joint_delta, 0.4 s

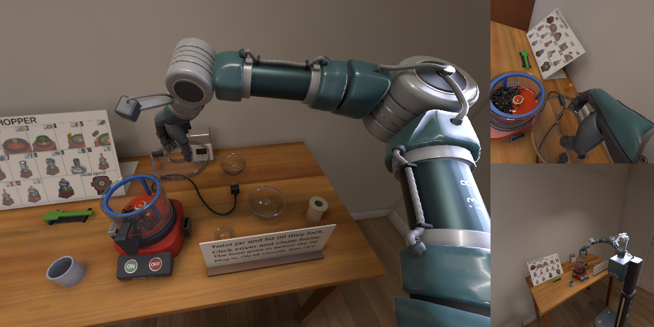R joints 110 25 -90 102 84 -66 43, 523 92 271, 1 -1 -100, 78 62 0, 54, tips 14 12 125, 24 80 126, 8 81 125, -10 43 56, -22 42 50. Torso joints 689. Base. Camera 137 -15 557, 74 -11 -67, -15 -99 0

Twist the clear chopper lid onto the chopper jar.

R464389528469535551382485t508559475i496467491m498469490r500500500l500500500 B500500500
